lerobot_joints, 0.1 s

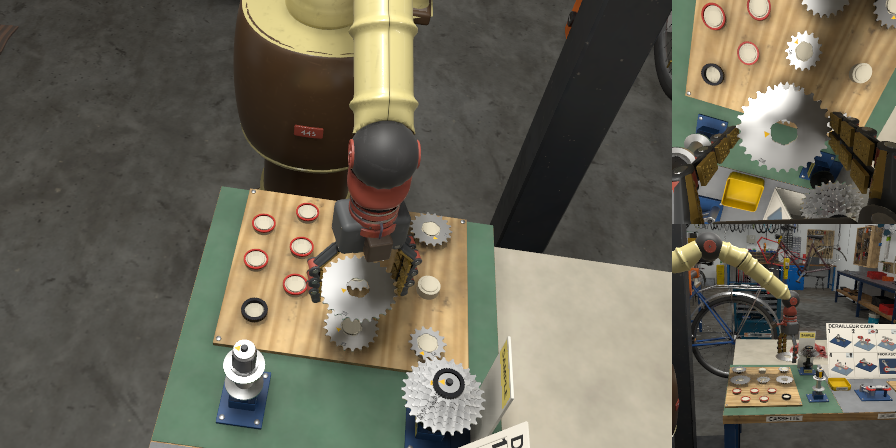R joints -9 32 19 76 1 53 -10, 702 116 140, 0 1 -100, -33 94 1, 115. Torso joints 266. Base. Camera 1315 48 1023, -64 2 -77, -8 99 10
{"j1.pos": -9.4, "j2.pos": 31.7, "j3.pos": 19.2, "j4.pos": 75.9, "j5.pos": 0.9, "j6.pos": 52.6, "j7.pos": -10.3, "grip.pos": 87, "t1.pos": 266.2, "forward.pos": 0.0, "left.pos": 0.0, "turn_left.pos": 0.0}

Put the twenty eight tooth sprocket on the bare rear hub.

{"j1.pos": -5.3, "j2.pos": 36.1, "j3.pos": 16.0, "j4.pos": 69.3, "j5.pos": 0.2, "j6.pos": 58.2, "j7.pos": -8.0, "grip.pos": 81, "t1.pos": 266.2, "forward.pos": 0.2, "left.pos": 0.0, "turn_left.pos": 0.0}
